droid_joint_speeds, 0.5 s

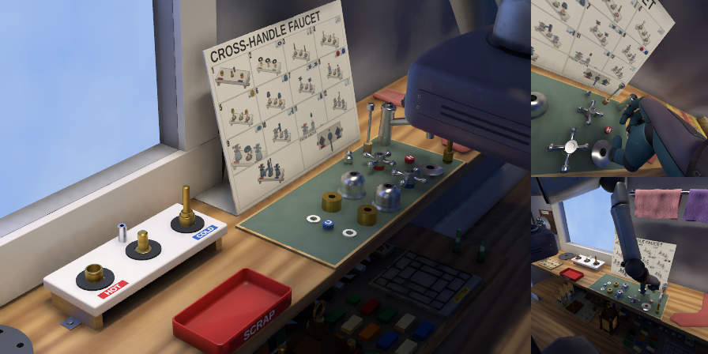R joints 26 80 -29 96 -44 -51 38, 442 -324 98, 6 -2 -100, 97 -22 6, 12, tips 18 28 106, 18 66 108, 6 43 74, -10 40 66, -21 39 59. Torso joints 870. Base. Camera -370 872 734, 64 -61 -47, -69 -73 1

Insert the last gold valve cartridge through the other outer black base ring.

[0.22, 0.13, -0.05, -0.32, -0.15, 0.08, 0.24, 0.88, 0.000, 0.000, 0.000, 0.000, 0.000, 0.000, 0.000, 0.000, 0.000, 0.000, 0.000, 0.000, 0.000, 0.000, 0.000, 0.000, 0.000, 0.000, 0.000]
